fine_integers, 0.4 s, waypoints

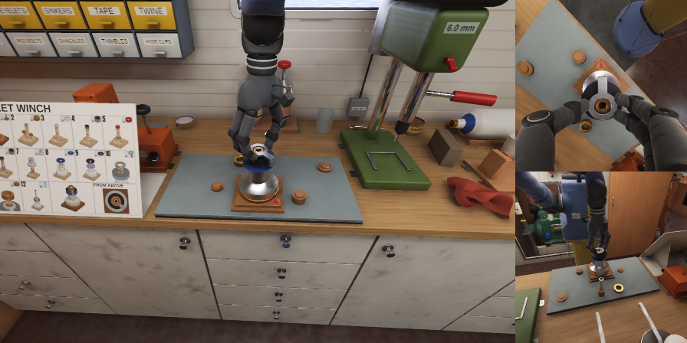R 620 75 184, -1 2 -100, -73 68 2, 40, tips 0 -31 176, 15 31 178, -15 32 178. Camera 140 10 499, 77 11 -63, 14 -99 0
62038,7541,18409,12575,-28773,-329,4038,0,-3095,17633,1517,3145,17790,-1517,3240,17763

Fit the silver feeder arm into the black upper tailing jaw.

61926,7532,17811,12575,-28766,-325,2668,0,-2566,17539,1517,2600,17691,-1517,2810,17678
